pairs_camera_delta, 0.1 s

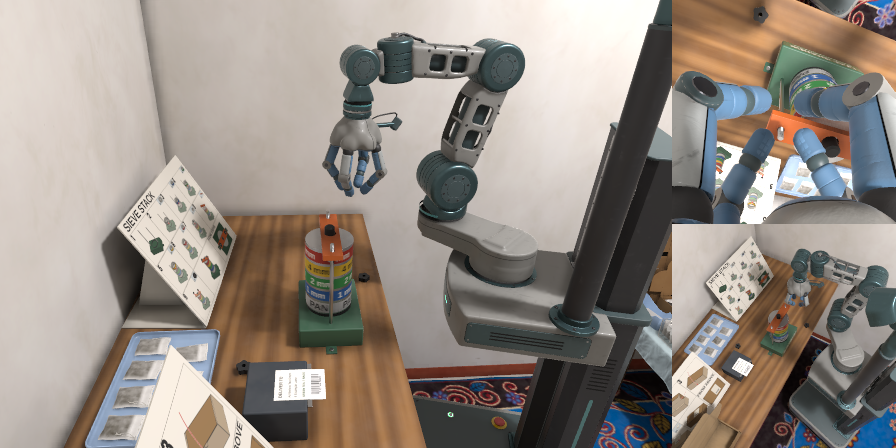R 40 -85 1057, -3 88 47, -37 43 -82, 33, tips 0 -27 155, 24 0 154, 0 25 154, -26 0 154. Base. Camera 1529, 2 -88 -47

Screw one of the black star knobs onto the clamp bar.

position x=+19 y=+27 z=+55 rotation rx=+0.5 ry=-13.1 rz=-7.5 grip=+12 thumb thumb_x=+0 thumb_y=-6 thumb_z=+3 index index_x=+9 index_y=+0 index_z=+3 middle middle_x=+0 middle_y=+8 middle_z=+3 ring ring_x=-6 ring_y=+0 ring_z=+3 | base forward=+0 left=+0 turn_left=+0.0
